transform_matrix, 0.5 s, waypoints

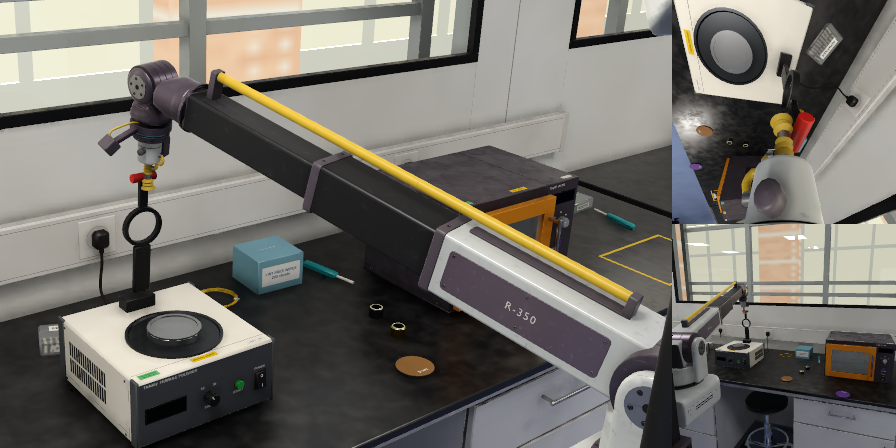R 949 213 369, 14 0 -99, 88 46 13, 40. Camera -461 1000 954, 70 -61 -37, -64 -77 6
matrix: -0.457 0.878 0.145 0.949 0.887 0.462 -0.001 0.213 -0.068 0.128 -0.989 0.369; gripper: 0.040

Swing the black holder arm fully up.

matrix: -0.460 0.884 0.085 0.986 0.887 0.461 0.003 0.213 -0.036 0.077 -0.996 0.370
